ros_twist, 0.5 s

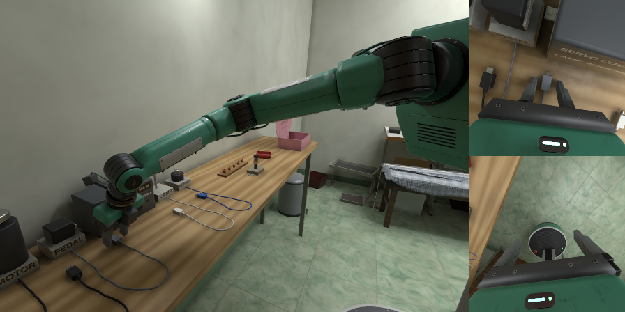R 571 -90 1109, 0 0 -100, 0 -100 0, 110. L 255 886 822, 22 27 -94, 77 -63 0, 40. Base. Camera -331 712 1216, 92 -24 -30, -25 -97 0

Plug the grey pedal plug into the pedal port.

right_twist: {linear: {x: 0.000, y: 0.000, z: 0.000}, angular: {x: 0.00, y: 0.00, z: 0.00}}
right_gripper: {position: 0.110}
left_twist: {linear: {x: 0.001, y: 0.002, z: -0.004}, angular: {x: -0.01, y: 0.00, z: 0.00}}
left_gripper: {position: 0.000}
cmd_vel: {linear: {x: 0.000, y: 0.000}, angular: {z: 0.000}}
